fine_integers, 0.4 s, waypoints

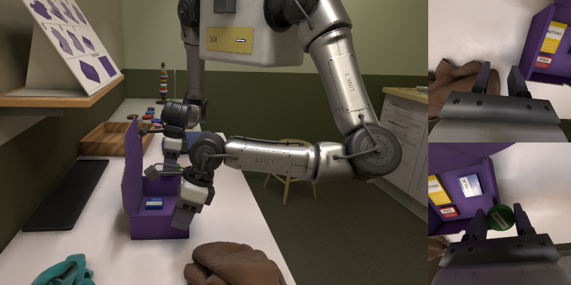R 243 -79 110, 12 -8 -99, -55 -84 1, 51. L 378 200 112, 29 -18 -94, -55 -84 -1, 36. Base. Camera 703 710 507, -60 -73 -33, -78 62 4
24318,-7879,10970,29585,-8829,2135,5113,37817,19970,11193,28842,-8610,5065,3588,0,0,0

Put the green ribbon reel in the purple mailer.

27032,-1430,8958,29614,-8819,2109,4893,37803,19988,11209,28832,-8609,5064,3588,-4,5,0
